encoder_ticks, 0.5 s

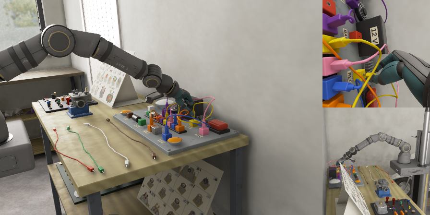R joints 9 59 4 64 37 7 -82, 728 -66 66, 35 -37 -86, 85 51 13, 0, tips 10 30 105, 13 47 106, 6 37 53. Torso joints 580. Base. Camera 137 -942 378, 45 85 -26, 87 -48 -6
2151,2715,2094,2776,2466,2126,1113,0,10,30,105,13,47,106,6,37,53,580,0,0,2048

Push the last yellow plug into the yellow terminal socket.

2157,2722,2103,2776,2464,2121,1107,0,14,41,102,15,35,102,6,37,54,579,0,0,2048
